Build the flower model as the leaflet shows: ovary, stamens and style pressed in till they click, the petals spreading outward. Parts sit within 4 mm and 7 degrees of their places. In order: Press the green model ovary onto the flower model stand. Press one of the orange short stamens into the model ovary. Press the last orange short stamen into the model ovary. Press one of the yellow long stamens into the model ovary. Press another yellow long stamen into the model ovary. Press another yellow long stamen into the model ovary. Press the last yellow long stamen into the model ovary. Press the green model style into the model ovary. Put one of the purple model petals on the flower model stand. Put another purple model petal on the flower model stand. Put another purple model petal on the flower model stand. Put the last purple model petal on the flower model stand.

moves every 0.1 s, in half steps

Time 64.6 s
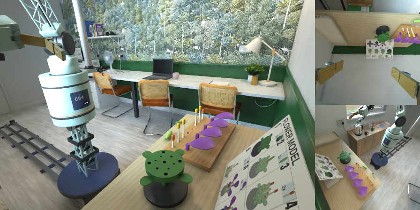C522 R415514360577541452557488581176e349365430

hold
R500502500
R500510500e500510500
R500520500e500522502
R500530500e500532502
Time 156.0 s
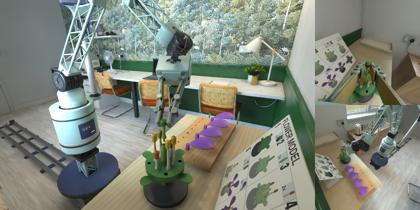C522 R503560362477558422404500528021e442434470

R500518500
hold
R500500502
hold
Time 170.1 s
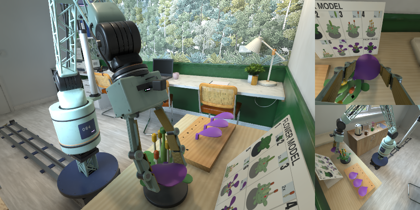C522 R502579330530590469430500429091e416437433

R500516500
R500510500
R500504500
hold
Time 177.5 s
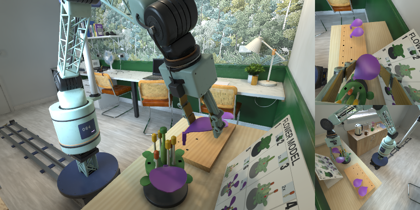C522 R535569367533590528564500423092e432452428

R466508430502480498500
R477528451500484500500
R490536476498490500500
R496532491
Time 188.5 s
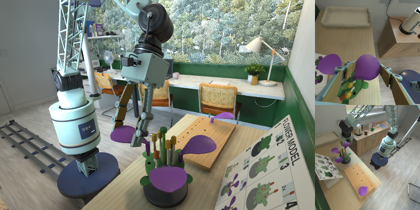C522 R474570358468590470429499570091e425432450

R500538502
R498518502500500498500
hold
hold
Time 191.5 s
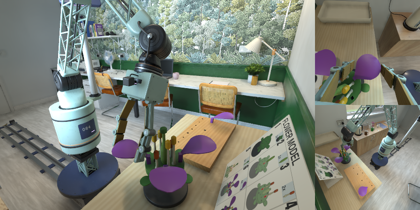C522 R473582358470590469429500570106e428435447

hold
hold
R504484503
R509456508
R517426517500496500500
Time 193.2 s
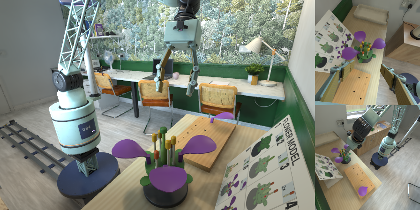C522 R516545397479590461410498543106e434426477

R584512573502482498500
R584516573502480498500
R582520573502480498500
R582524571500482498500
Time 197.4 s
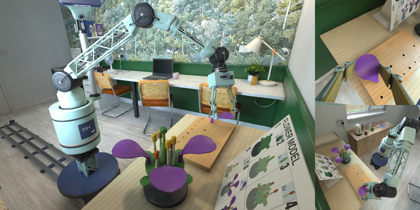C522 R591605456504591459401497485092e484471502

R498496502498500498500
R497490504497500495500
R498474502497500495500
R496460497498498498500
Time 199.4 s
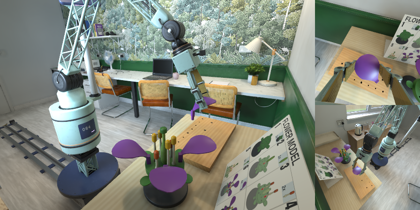C522 R551570426540590483461500408092e432424480

R466490473500474502500
R464490473500474502500
R462490473502474500500
R461492470502472500500
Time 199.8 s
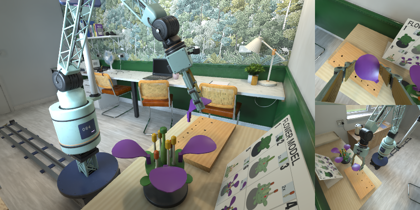C522 R544568420543590491480500402092e425422474

R457490467502468500500
R454490465500464500500
R449488460500462500500
R442490454502458500500
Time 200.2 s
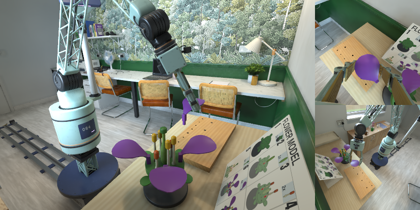C522 R534566412544590502506499400092e419421467

R433492446502452502500
R426492441502450502500
R420498438502448502500
R415504435502446502500
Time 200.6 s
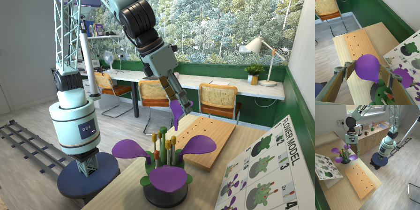C522 R518564400540590518542499409092e413423454

R419514436502450502500
R424526441502456502500
R443542457500464502500
R462550473500472502500
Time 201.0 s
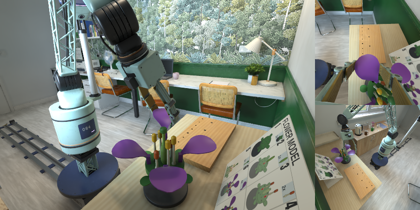C522 R502569388533589531569500428092e412431439

R484546489497484504500
R493538495497494504500
R498520500
R500506500
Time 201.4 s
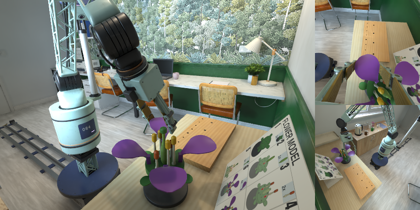C522 R500576386529590533575500434092e414435435

hold
hold
hold
hold
hold
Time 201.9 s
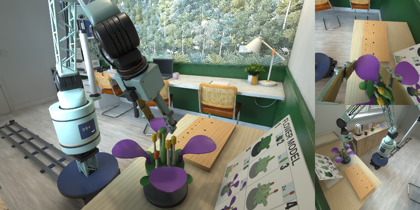C522 R500576386529590533575500433092e414435435

R499502504
R499504506
R499504504
R500504500
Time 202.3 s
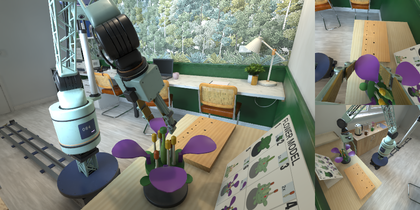C522 R500577387529590533575500433092e414434436

R500508500
R500514500
hold
hold
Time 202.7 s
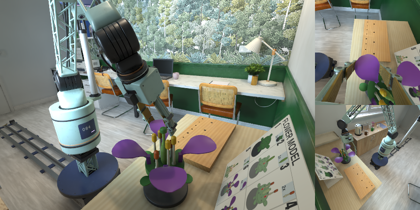C522 R500579387529590533575500433092e415435435

hold
hold
R500510500
R500518500
R500516500
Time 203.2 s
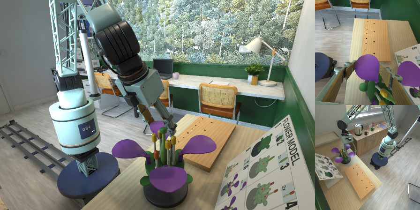C522 R500581387529590533575500433092e415436434

R500508500
hold
hold
hold
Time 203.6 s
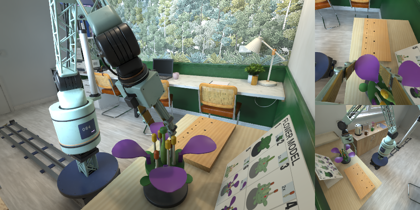C522 R500582387529590532574500433092e416436434

R500502500502498500514
hold
hold
hold
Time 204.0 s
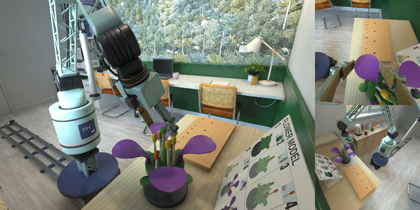C522 R500582387529590533575500434106e416437434

R496484499
R489458494
R471430490
R451418491
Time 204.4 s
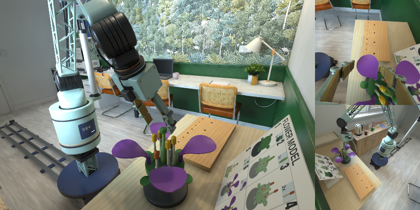C522 R497574386529590533575500434106e412433436

R434416492
R424420492
R422430493
R426444494
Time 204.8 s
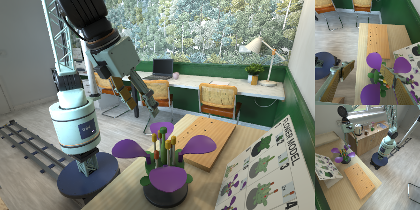C522 R482556384530590532575499433106e399423443

R438458494
R451474493
R468486496
hold
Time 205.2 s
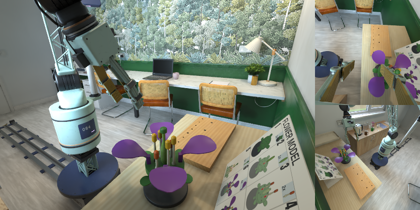C522 R471549383530590532575499433106e391419445

R498502500
hold
hold
hold
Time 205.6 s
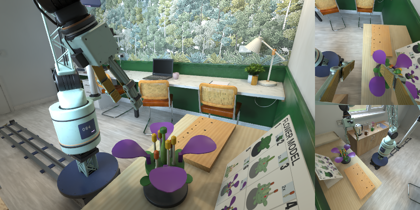C522 R470550383529590533575500434106e392419445

hold
hold
hold
hold
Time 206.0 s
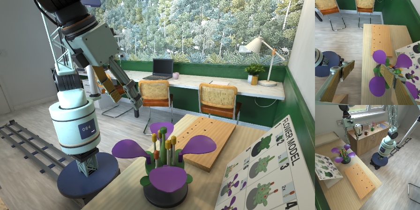C522 R470550383529590533575500434106e392419445

hold
hold
hold
hold
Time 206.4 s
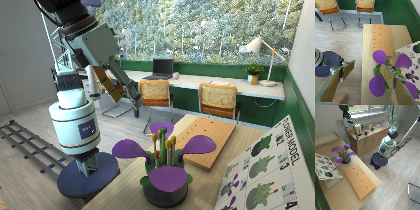C522 R470550383529590533575500434106e392419445

done
